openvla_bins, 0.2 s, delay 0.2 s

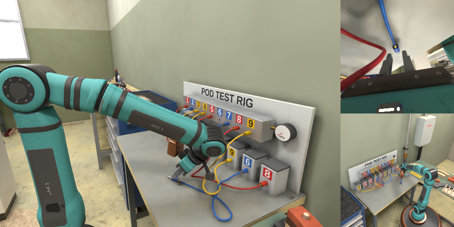R 27 239 753, -50 66 56, -56 24 -79, 27. Camera 479, -2 -96 -28

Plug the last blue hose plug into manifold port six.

128 131 128 129 128 129 63
